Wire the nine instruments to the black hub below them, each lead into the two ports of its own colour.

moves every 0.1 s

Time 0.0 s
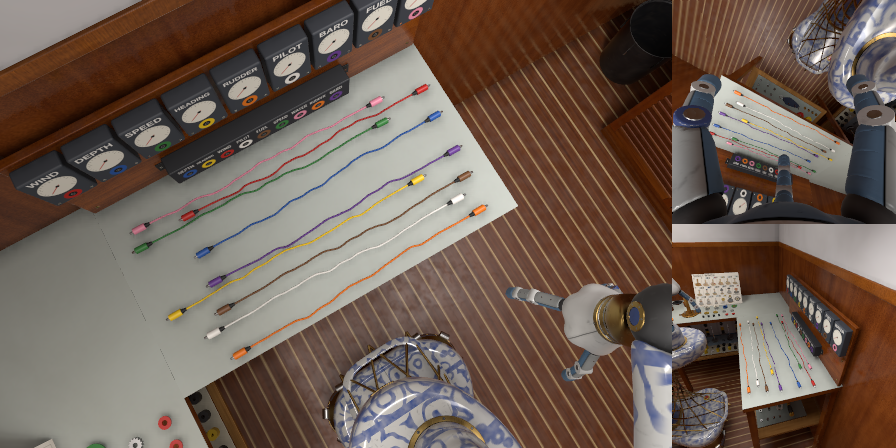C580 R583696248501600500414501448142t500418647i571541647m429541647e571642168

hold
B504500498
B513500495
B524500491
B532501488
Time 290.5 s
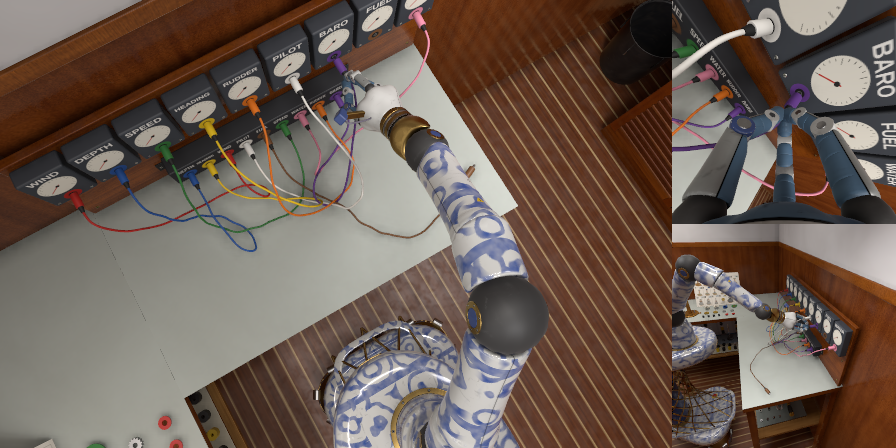C580 R505734363451547573559456568000t500493648i504503647m493505648e550660250

R498500503
R498499503
hold
Rt500510495i491494494m511492493
Rt500511494i489493493m513492492
Rt500513493i488492492m514491491
Rt500514493i487492491m516490490
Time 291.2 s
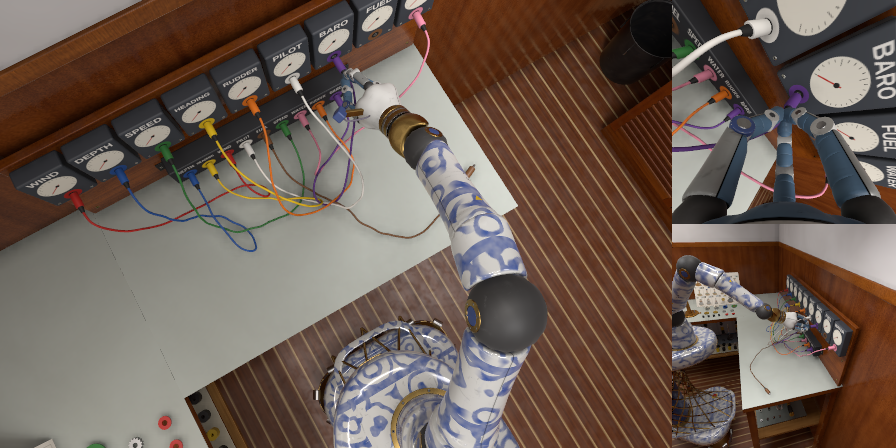C580 R504734364451547573559456568000t500493648i504503647m493505648e550661250

R499500501501500501500t500517490i483489487m520488486
R497501500506501504500t500513494i488492492m514491491
R497503500512502507500t500510495i492494495m511493494
R499503501517503509500
R499503503518504509500t500511495i490494494m512492493
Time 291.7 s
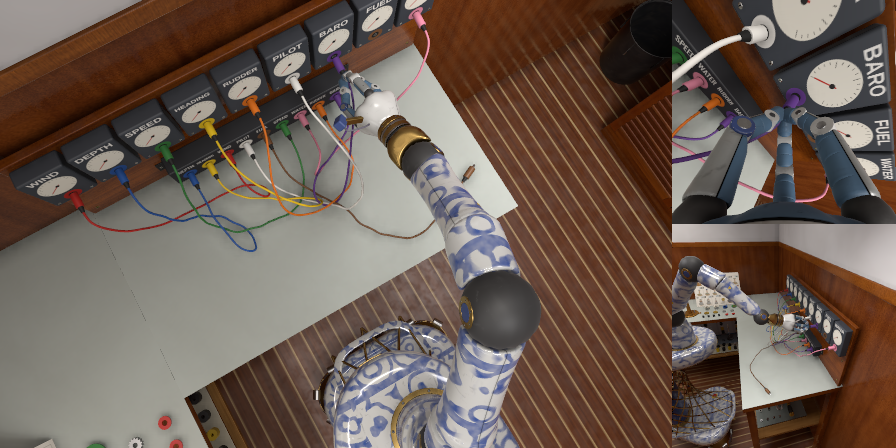C580 R504734364449532580564452560000t500493648i504503647m493505648e548662252

R499503504518504509500t500512494i489493493m513491492
R498503505517504509500i488492492m514491491
R497503506511503506500t500513493i487492491m515490490
R495502508t500514492i486491490m516490489
R494500508t500515492i485490490m517489489
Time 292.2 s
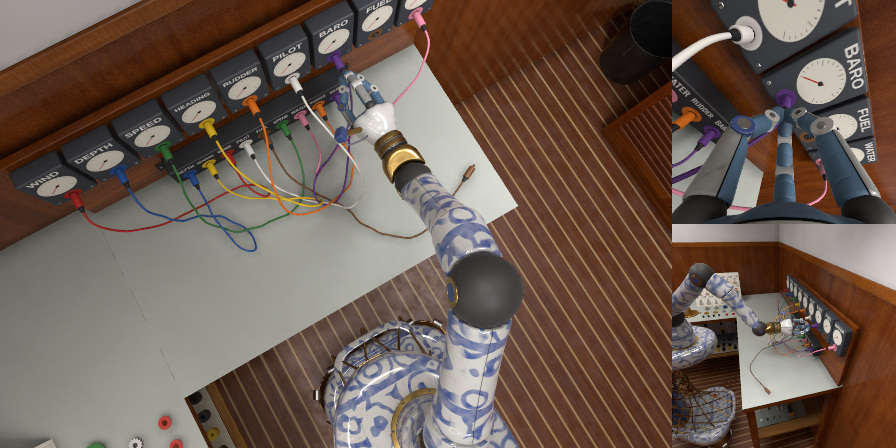C580 R503735365452509587573449546000t500493648i504503647m493505648e545668258

R494500508i484490489m518488488
R494500508t500516491i483489488m519487487
Rt500515492i484490489m518488488
Rt500511495i490493494m513491493
Rt500509496i492494495m510493494
hold
R496500505
R497500502
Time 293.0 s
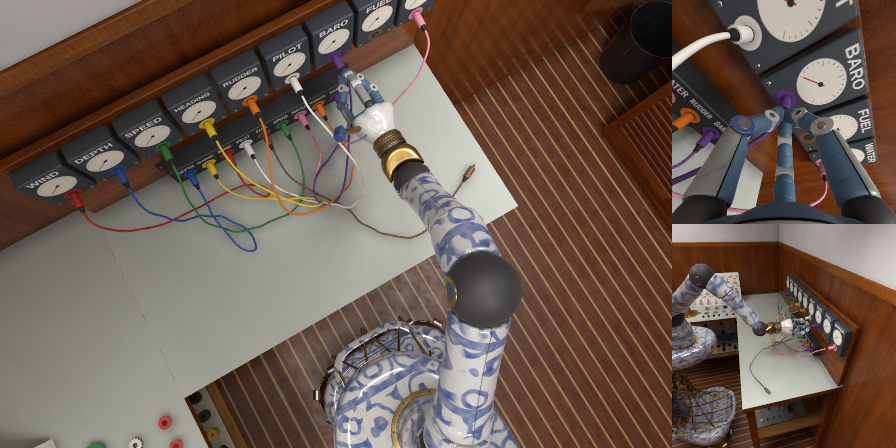C580 R503735365452509587573448545000t500493648i504503647m493505648e545668258

R499500500t500510495i491494494m511492494
R500499499m512492493
R500499499t500506496i495496496m507494495
Rt500497498i504501498m499499497
Rt500492498i509504499m494502498
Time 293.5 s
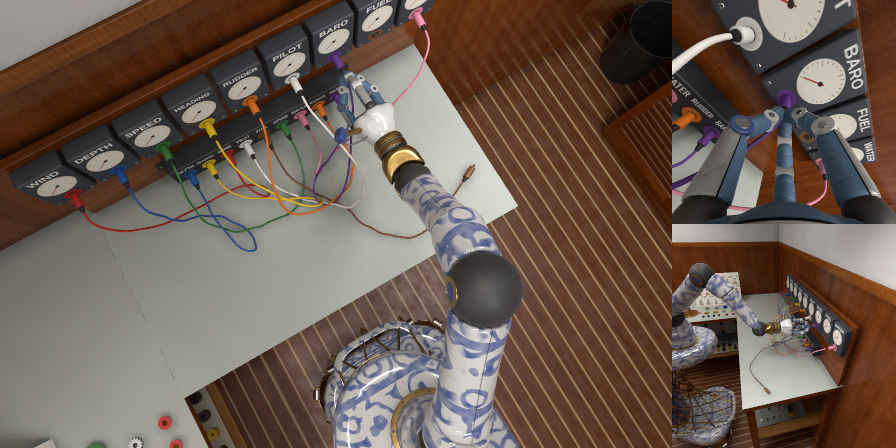C580 R504735365452509587573448545000t500492648i504503646m492505647e546668258

Rt500492499i510505500m494503499
Rt500493500i507504501m494502500
Rt500497500
Rm499500500
Rt500501500
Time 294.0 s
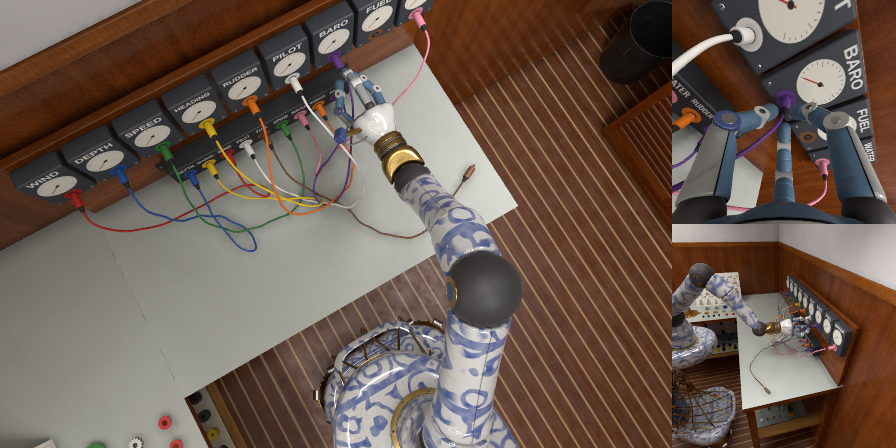C580 R503735365452508587573448545016t500483646i514508646m485508646e546668258

R501497497
R503495494
R507491488500501500500
R512490483499502499500
R518494477497506499500
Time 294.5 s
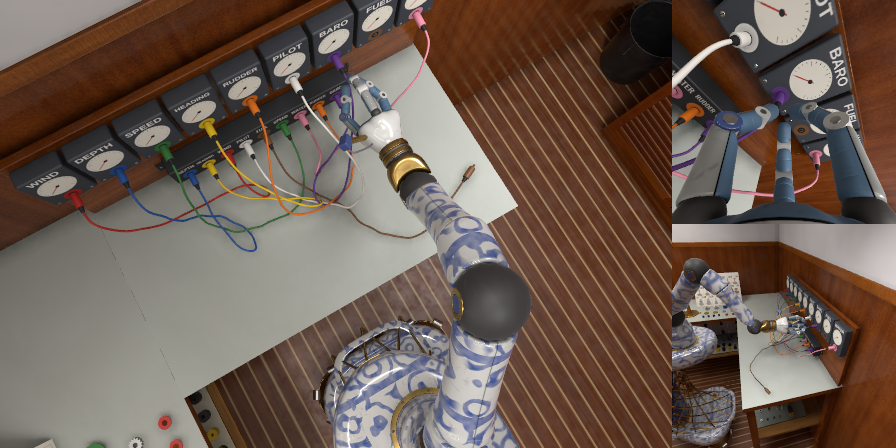C580 R506732360453509588573448545016t500484646i514508646m486508646e546663254

R522501474496510499500
R525510473494513498500
R528518473493516497500
R530524474492518498500
R529527477492518498500
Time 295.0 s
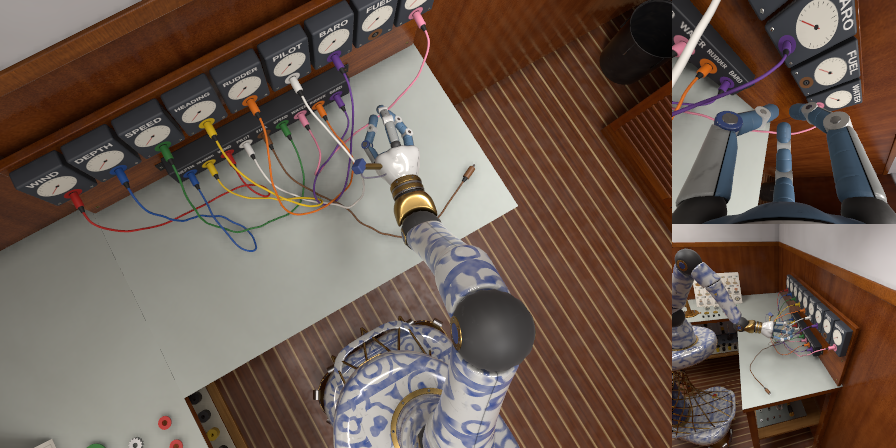C580 R522740345478521595581450530016t500484646i514508646m486508646e544656245

R530530480491518499500
R530531481491519499500
R530532481491519500500
R529532482491519500500
R531532482491519501500
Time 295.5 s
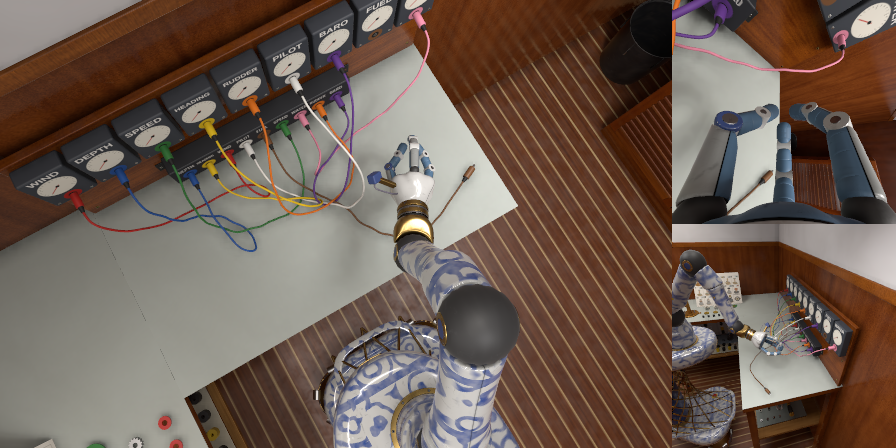C580 R538756335509536593588453510016t500484646i514508646m486508646e540657247

R531532482491519501500
R530532482492519502500
R529531482492519502500
R531531481492519503500
R531529480492518503500
